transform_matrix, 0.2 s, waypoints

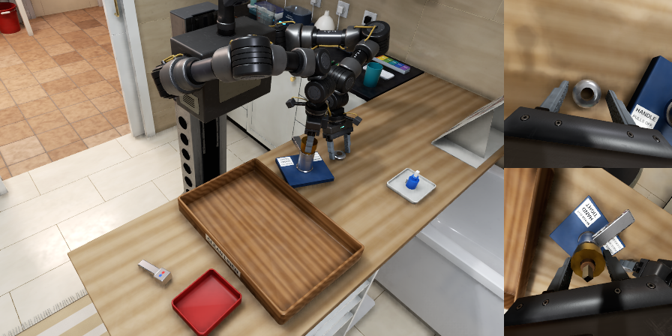R 474 0 981, 0 -1 -100, -56 83 -1, 55. L 511 170 868, 40 -9 -91, -20 -98 0, 70. Base. Camera 999 -842 1728, -51 54 -67, 70 71 5
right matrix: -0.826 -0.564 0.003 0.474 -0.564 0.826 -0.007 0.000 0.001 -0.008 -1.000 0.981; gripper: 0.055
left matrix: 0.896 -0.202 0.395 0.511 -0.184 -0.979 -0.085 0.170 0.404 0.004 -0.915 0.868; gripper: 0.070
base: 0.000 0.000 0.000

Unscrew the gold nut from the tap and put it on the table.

right matrix: -0.649 -0.761 -0.004 0.475 -0.761 0.649 -0.007 0.000 0.008 -0.001 -1.000 0.981; gripper: 0.045
left matrix: 0.896 -0.202 0.395 0.512 -0.183 -0.979 -0.086 0.170 0.404 0.004 -0.915 0.875; gripper: 0.044
